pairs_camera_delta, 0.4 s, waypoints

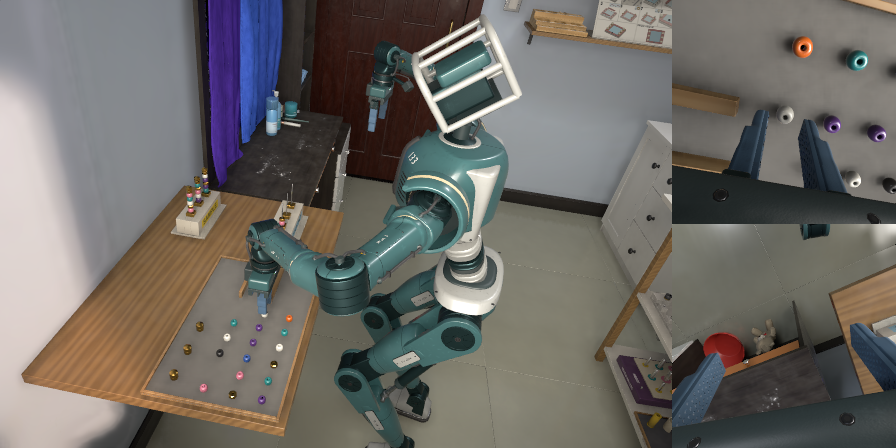R 130 -326 1521, -9 82 56, -34 50 -79, 110. L -173 194 1167, -9 82 57, -16 55 -82, 28. Base. Camera 883, 10 -82 -57

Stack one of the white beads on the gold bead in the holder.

L: position x=-3 y=+21 z=+13
